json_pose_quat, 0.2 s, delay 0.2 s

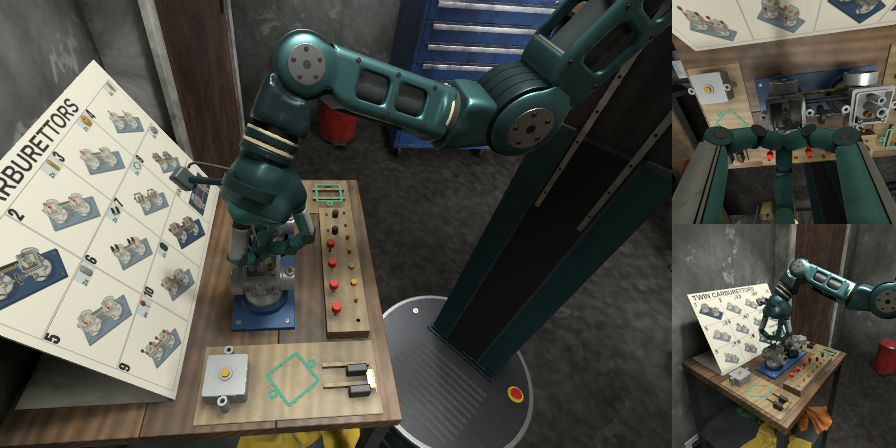R 480 -235 126, 1 0 -100, -97 -25 -1, 2, tips 0 -10 136, 8 4 136, -8 4 136. Base. Camera 657 40 520, -52 -46 -72, -72 69 8
{"arm": {"position": [0.480, -0.235, 0.126], "rotation": [0.002, -0.790, 0.613, -0.002], "gripper": 0.002, "thumb": [0.000, -0.010, 0.136], "index": [0.008, 0.004, 0.136], "middle": [-0.008, 0.004, 0.136]}, "base": [0.000, 0.000, 0.000]}

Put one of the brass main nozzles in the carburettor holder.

{"arm": {"position": [0.488, -0.247, 0.132], "rotation": [0.002, -0.792, 0.611, -0.001], "gripper": 0.000, "thumb": [0.000, -0.007, 0.134], "index": [0.004, 0.003, 0.133], "middle": [-0.004, 0.003, 0.133]}}
